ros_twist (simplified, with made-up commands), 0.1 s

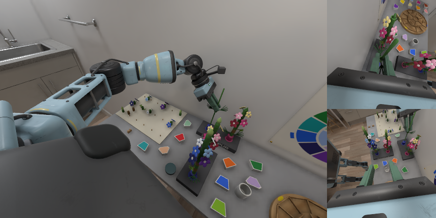R 463 -91 330, -8 67 -73, 99 12 0, 42. L 625 175 169, 15 -67 -73, -97 -22 0, 12. Base. Head 44 42. Camera 177 58 521, 53 52 -67, 70 -71 0

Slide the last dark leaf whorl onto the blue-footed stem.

right_twist: {linear: {x: 0.000, y: 0.000, z: 0.000}, angular: {x: 0.00, y: 0.00, z: 0.00}}
right_gripper: {position: 0.042}
left_twist: {linear: {x: 0.000, y: -0.001, z: -0.186}, angular: {x: 0.00, y: 0.00, z: 0.00}}
left_gripper: {position: 0.000}
cmd_vel: {linear: {x: 0.000, y: 0.000}, angular: {z: 0.00}}
head: {pan: 0.00, tilt: 0.00}
